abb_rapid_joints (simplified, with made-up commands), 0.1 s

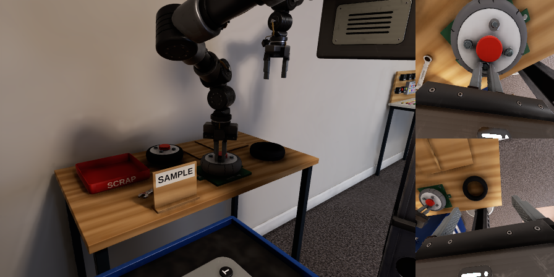R joints 114 43 -121 124 -69 7 -2, 441 -300 1170, 0 0 -100, -19 -98 0, 110. L joints 71 9 -112 88 -65 -18 107, 442 78 914, 0 0 -100, -88 -48 0, 13. Torso joints 945. Base. Camera -58 769 1255, 60 -74 -30, -78 -63 1
T_ROB_R: MoveAbsJ [113.7,43.5,-120.6,124.1,-69.1,6.6,-1.9], v10, fine, tool0;
T_ROB_R: g_MoveTo 110.0;
T_ROB_L: MoveAbsJ [71.4,8.8,-111.6,88.2,-64.8,-17.5,107.4], v10, fine, tool0;
T_ROB_L: g_MoveTo 12.6;
Set_torso [945.4];
Set_base [0.0,0.0,0.0];

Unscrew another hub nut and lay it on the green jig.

T_ROB_L: MoveAbsJ [68.7,9.7,-106.8,87.6,-68.4,-20.1,135.3], v200, fine, tool0;
T_ROB_L: g_MoveTo 9.5;
Set_base [0.1,0.0,0.0];
